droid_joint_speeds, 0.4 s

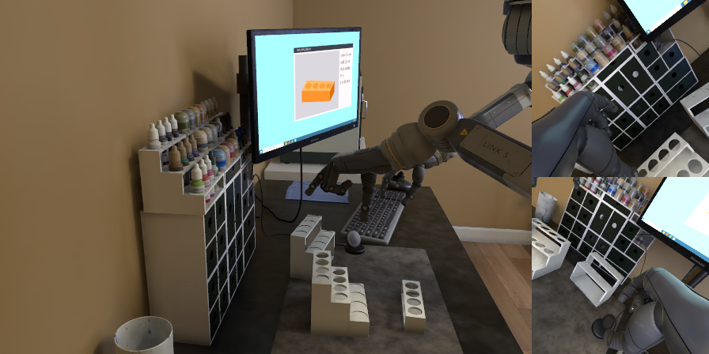R joints -61 -62 31 116 -38 -8 82, 340 -222 165, 33 21 -92, 91 20 37, 28, tips 15 17 124, 15 76 125, 6 44 74, -10 40 66, -22 39 59. L joints 60 32 -101 115 -4 -62 44, 479 77 247, 32 -7 -95, -92 20 -33, 69, tips 15 9 124, 15 -105 124, 6 -44 74, -10 -40 66, -22 -39 60. Torso joints 683. Camera 469 880 537, 17 -94 -29, -98 -18 -1

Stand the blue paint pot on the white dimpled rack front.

[0.00, 0.00, 0.00, 0.00, 0.00, 0.00, 0.00, 0.72, 0.000, 0.000, 0.000, 0.000, 0.000, 0.000, 0.000, 0.000, 0.000, 0.000, 0.000, 0.000, 0.000, 0.000, 0.000, -0.10, -0.05, 0.14, -0.01, -0.02, -0.06, 0.04, 0.39, 0.000, -0.036, 0.002, 0.000, 0.028, 0.006, 0.000, 0.000, 0.000, 0.000, 0.000, 0.000, 0.000, 0.000, 0.000, 0.000]
